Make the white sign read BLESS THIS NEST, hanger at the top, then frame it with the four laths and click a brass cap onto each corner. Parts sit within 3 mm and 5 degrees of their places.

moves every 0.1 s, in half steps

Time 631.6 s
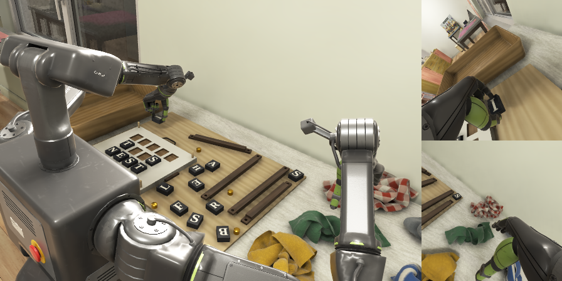C531 R582625408499600500566501576096t515488623i521606624m504606625r487607622l472604602e553619327 L455661557502600498576498435023t515480624i515427625m506456564r490459557l478458552e412599500

L493490457496538500500e445466502
L494498454496538500500m500499499r500498499e447476501
L494500454496538502500e444498504
L494498456496538502500e447508505
L493500457496538502500
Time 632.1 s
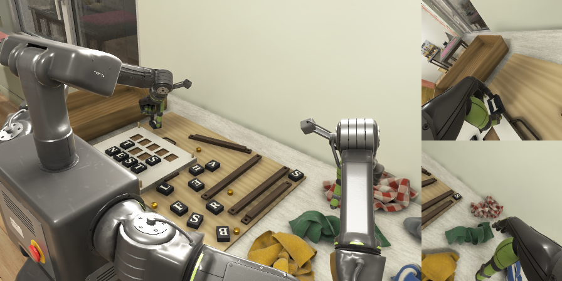C531 R582625408499600500566501576096t515488623i521606624m504606625r487607622l472604602e553619327 L454661545499600495548496412024t515480624i515427625m506455563r490457556l478458551e397595501

L493498457496538502500
L494498456495538503500
L494498456495538503500
L494500456496538502500
L494500456497538504500
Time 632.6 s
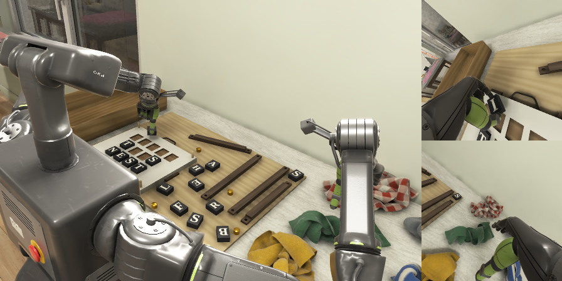C531 R582625408499600500566501576096t515488623i521606624m504606625r487607622l472604602e553619327 L453661533494600494514494401024t515480624i515427625m506455563r490457556l478458551e385595500

L494498454495538504500e468494493
L494498454497538504500e470494492
L495498453497538504500
L496500455497538504500
L494498456497538504500
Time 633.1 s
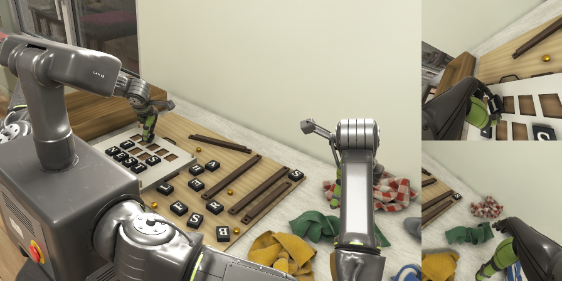C531 R582625408499600500566501576096t515488623i521606624m504606625r487607622l472604602e553619327 L452661521488599495478492403024t515480624i515427625m506455563r490457556l478458551e377595499

L494498456497538504500
L494498454497538504500
L494500454497538504500
L494500454498538505500e481500493
L494500456500536504500e486498493
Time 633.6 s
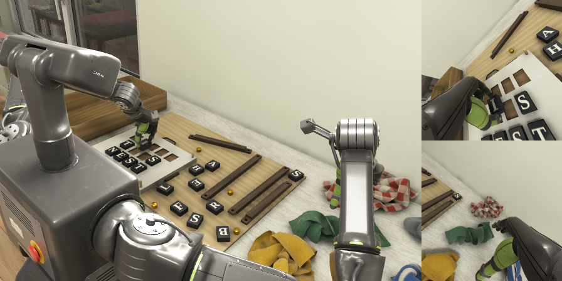C531 R582625408499600500566501576096t515488623i521606624m504606625r487607622l472604602e553619327 L450661509483598499445490417024t515480624i515427625m506455563r490457556l478458551e370596497

L494508465499528503500
L496516478498520501500
L498518487
L498516496
L497508499500500500500
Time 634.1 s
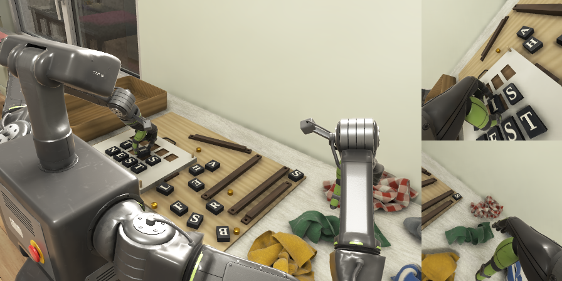C531 R582625408499600500566501576096t515488623i521606624m504606625r487607622l472604602e553619327 L450665505482598501435489425024t515480624i515427625m506455563r490457556l478458551e368598497

hold
hold
L501504497503500501500
L503508496506502499500
L507508497
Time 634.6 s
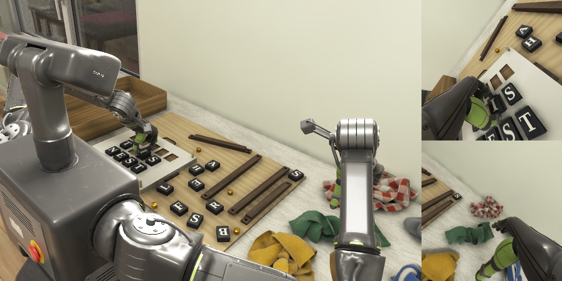C531 R582625408499600500566501576096t515488623i521606624m504606625r487607622l472604602e553619327 L450667504482598504434491425024t515480624i515427625m506455563r490457556l478458551e369598497

L511504499
L504502500499500489500
L495502498500500476500t500489498i502511498
L488504499499500474500t500496500i501503500
L488504499499500479500t500501500i500498500
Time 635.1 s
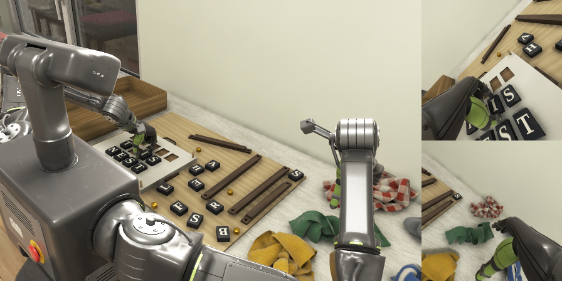C531 R582625408499600500566501576096t515488623i521606624m504606625r487607622l472604602e553619327 L451668505496600504434500425025t515481624i515427626m506455563r490457556l478458551e363602496

L493502499500500487500t500503500i499497500
L497500499500500496500t500503500i499496500
hold
hold
hold
hold
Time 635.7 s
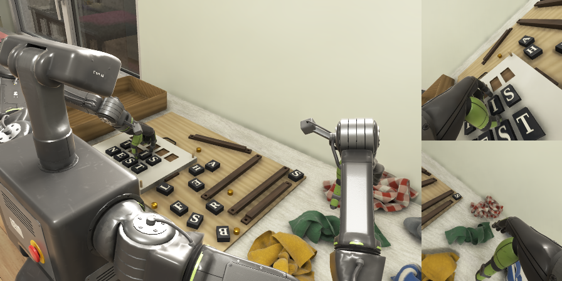C531 R582625408499600500566501576096t515488623i521606624m504606625r487607622l472604602e553619327 L451668504500600503434503425030t515484624i514423626m506455563r490457556l478458551e359605494

L497488499
L499476498t501502500
L509464496t501501500i501499500m500501503r500501502l500501501
L525460492500502500500t500503500i501496500m500501506r500504503l501502505
L559474485498504501500r500501505l500501503
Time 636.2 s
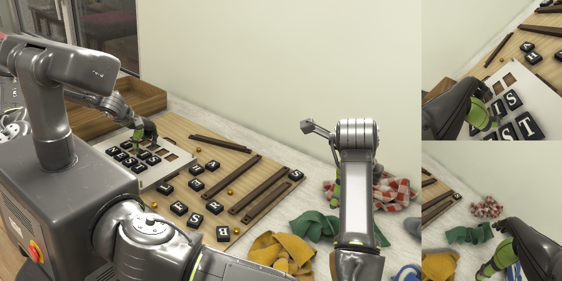C531 R581625408499600500566500576096t515488623i521606624m504606625r487607622l472604602e553619327 L453662504500600503433503425032t515485624i515422626m506456565r490458557l478459553e361602495

L593490476497506499500m500500506r500501503l501502505
L607498469497506499500m500500505r500499505l500501504
L607498469497508499500t500501500m500501505e621474517
L605500470497508499500r500499503e617478508
L599502470499506498500r500500502l501500501e609486501
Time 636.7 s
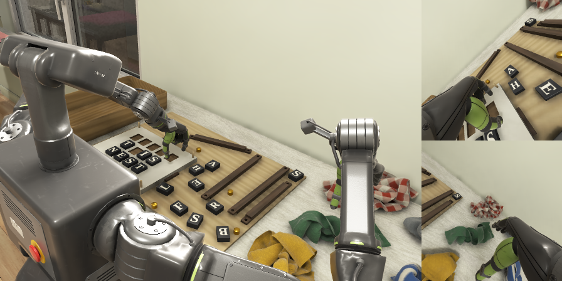C531 R582625408499600500566501576096t515488623i521606624m504606625r487607622l472604602e553619327 L481661496500600501429500430035t515487624i515419626m506457573r490459564l478461558e392594501

L579508475499506498500m500500501l501500501
L557516484
L530516492499502498500r500501501
L507514497
L496506500
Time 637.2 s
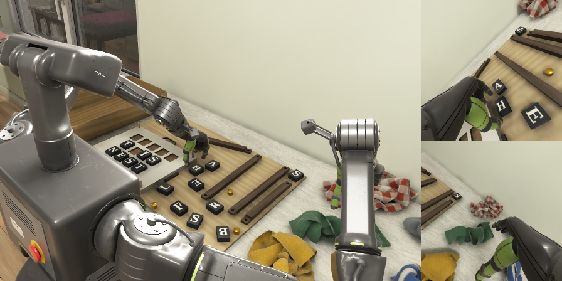C531 R582625408499600500566501576096t515488623i521606624m504606625r487607622l472604602e553619327 L495665492500600500427500432035t515488624i515419626m506457574r490460566l479461559e406595500

hold
hold
hold
L498508501
L496516502
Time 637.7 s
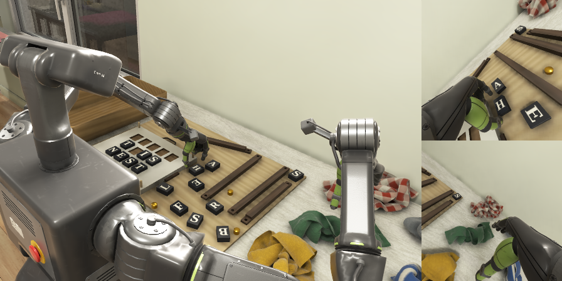C531 R582625408499600500566501576096t515488623i521606624m504606625r487607622l472604602e553619327 L495667492500600500427500432035t515488624i515419626m506457574r490460566l479461559e406596501

L496522502
L498524501t500494500i500506500
L497520499t500498500i500502500
L497510499t500493499i500507499m500500499r500500499l500500499
L497502499t500496500i500505500m500499500r500500501l500500501
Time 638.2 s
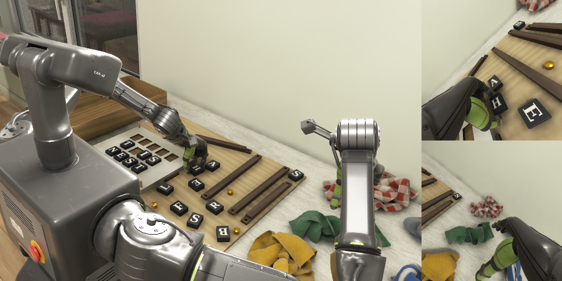C531 R582625408499600500566501576096t515488623i521606624m504606625r487607622l472604602e553619327 L495671492500600500427500432027t515483624i515424625m506457574r490460565l479461559e407600501

Lt500496500i500505500m500499500
Lt500501500i500501500m500500501r500500501l500500501
Lt500496499i500504499m500501500r500500499l500500499
Lt500491498i501510498m500500497r500500497l500500497
L498488501t501486498i502513498m500500497l501500497
L498476501m500500497r500500497e496482497
L498458501t501486498i501513498m500500497r500500497l501499497e493472495
